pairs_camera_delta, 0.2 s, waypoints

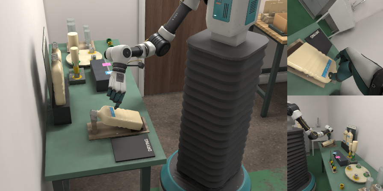R -129 32 1521, -34 82 46, 22 54 -81, 31, tips 15 15 124, 15 78 126, 6 44 74, -10 40 66, -22 39 60. Base. Camera 987, 1 -85 -53

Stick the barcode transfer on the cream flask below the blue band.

position x=+0 y=-10 z=+9 rotation rx=+1.0 ry=-2.3 rz=-0.6 grip=+10 thumb thumb_x=+0 thumb_y=-7 thumb_z=+0 index index_x=+0 index_y=+8 index_z=+0 middle middle_x=+0 middle_y=+0 middle_z=+0 ring ring_x=+0 ring_y=+0 ring_z=-1 little little_x=+0 little_y=+0 little_z=+0 | base forward=+0 left=+0 turn_left=+0.0
